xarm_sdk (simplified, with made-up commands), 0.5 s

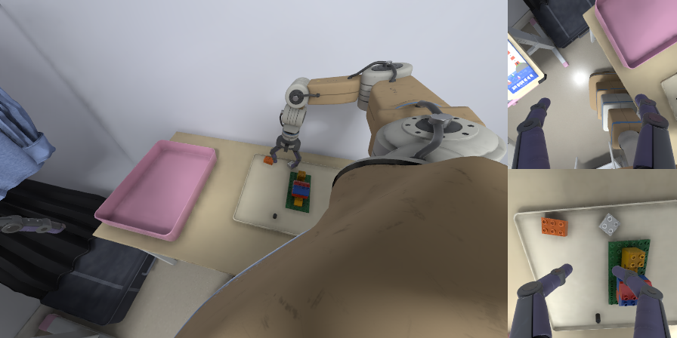R 321 -490 834, -1 1 -100, -91 -42 0, 61, tips 0 -39 146, 0 39 146. L 400 194 1089, 0 0 -100, 0 -100 0, 126, tips 0 75 146, 0 -74 147. Base. Head -45 51. Camera 73 -56 1389, 44 -44 -78, -71 -71 0
right.set_servo_cartesian([321.0, -489.7, 834.0, 179.8, 0.6, -65.2])
right.set_gripper_position(411)
right.move_thumb(0.0, -38.9, 146.1)
right.move_index(0.0, 38.6, 146.4)
left.set_servo_cartesian([400.4, 194.1, 1089.2, -179.9, 0.1, 0.0])
left.set_gripper_position(850)
left.move_thumb(0.0, 74.6, 146.0)
left.move_index(0.0, -74.0, 146.6)
base.move(0.0, 0.0, 0.0)
head.move(-44.9, 51.0)

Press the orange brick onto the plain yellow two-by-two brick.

right.set_servo_cartesian([420.0, -506.7, 799.9, 180.0, 0.2, -70.0])
right.set_gripper_position(407)
right.move_thumb(0.0, -38.7, 146.5)
right.move_index(0.0, 38.7, 146.6)
left.set_servo_cartesian([400.4, 194.5, 1089.5, -179.9, 0.2, 0.0])
